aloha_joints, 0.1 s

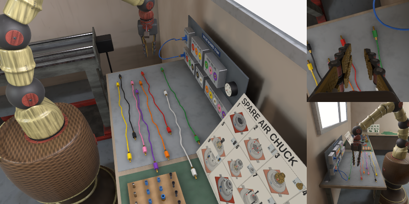R joints -14 13 23 88 13 50 -60, 615 203 921, 6 20 -98, 92 -39 -3, 26. Torso joints 89. Base. Camera 256 -801 1506, 24 71 -66, 91 -40 -9
[-0.253, 0.229, 0.409, 1.528, 0.232, 0.880, -1.053, 0.20, 0.089, 0.000, 0.000, 0.000]

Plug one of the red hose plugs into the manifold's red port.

[-0.253, 0.245, 0.417, 1.526, 0.250, 0.924, -1.215, 0.20, 0.089, 0.000, 0.000, 0.000]
